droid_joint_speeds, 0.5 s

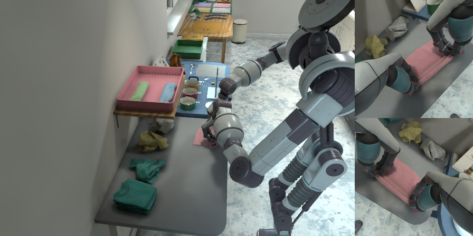R joints 24 68 -41 122 42 -62 47, 448 -327 791, -32 3 -95, 95 6 -31, 0, tips 23 49 154, 30 70 155, 6 68 155. L joints 50 15 -72 106 24 -90 60, 466 -164 785, -32 4 -95, -91 27 32, 0, tips 21 -48 154, 30 -69 155, 5 -65 155. Torso joints 535. Base. Camera 456 1285 1892, 13 -82 -56, -99 -15 -1

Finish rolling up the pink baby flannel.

[0.28, -0.19, -0.04, -0.30, 0.46, -0.39, -0.30, 1.00, 0.000, 0.000, 0.000, 0.000, 0.000, 0.000, 0.000, 0.000, 0.000, 0.08, -0.12, 0.16, -0.32, 0.43, -0.11, -0.19, 1.00, 0.000, 0.000, 0.000, 0.000, 0.000, 0.000, 0.000, 0.000, 0.000, 0.000, 0.000, 0.000, 0.000]
